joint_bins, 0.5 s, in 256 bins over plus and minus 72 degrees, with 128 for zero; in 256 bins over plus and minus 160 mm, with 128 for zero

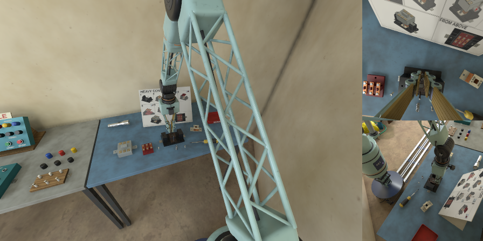R joints 0 41 106 0 33 2, 785 -1 69, 1 0 -100, -3 -100 0, 12. Torso joints 143. Base. Head -20 38. Camera 61 180 725, 74 -27 -61, -34 -94 0

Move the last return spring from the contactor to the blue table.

127 119 127 128 137 128 0 128 128 128 128 128 128
